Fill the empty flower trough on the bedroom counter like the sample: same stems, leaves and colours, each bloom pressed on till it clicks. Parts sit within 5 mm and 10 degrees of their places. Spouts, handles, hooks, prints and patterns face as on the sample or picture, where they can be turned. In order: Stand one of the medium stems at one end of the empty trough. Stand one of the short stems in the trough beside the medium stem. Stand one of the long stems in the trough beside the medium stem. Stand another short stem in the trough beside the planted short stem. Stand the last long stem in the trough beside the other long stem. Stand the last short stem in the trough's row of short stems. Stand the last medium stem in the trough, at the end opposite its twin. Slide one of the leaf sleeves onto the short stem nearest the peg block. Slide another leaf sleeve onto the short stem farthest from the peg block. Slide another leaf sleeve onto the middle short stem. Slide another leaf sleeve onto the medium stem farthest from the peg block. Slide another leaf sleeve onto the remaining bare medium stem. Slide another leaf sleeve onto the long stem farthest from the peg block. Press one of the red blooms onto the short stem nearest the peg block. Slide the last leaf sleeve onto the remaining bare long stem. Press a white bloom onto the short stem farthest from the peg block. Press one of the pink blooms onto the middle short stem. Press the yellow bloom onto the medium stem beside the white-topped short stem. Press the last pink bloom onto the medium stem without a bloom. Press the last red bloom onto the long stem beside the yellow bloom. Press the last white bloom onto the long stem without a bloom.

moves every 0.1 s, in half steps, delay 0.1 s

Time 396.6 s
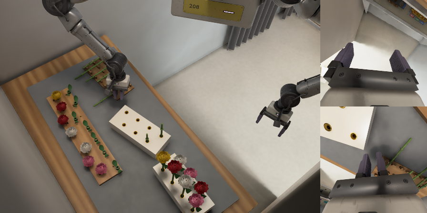C558 R460803452498597477402502518018e411702494 L625798409479594473421500562094e691696425

R456512570529526491500
R458510570529526489500
R456510568527526490500
R456510568525526488500
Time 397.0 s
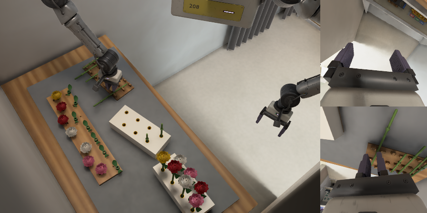C558 R451805467501600497407502536018e409695498 L625798409479594473421500562094e691696425

R458510568527526488500
R458508568527526486500
R460508568525526484500
R458508570525526484500
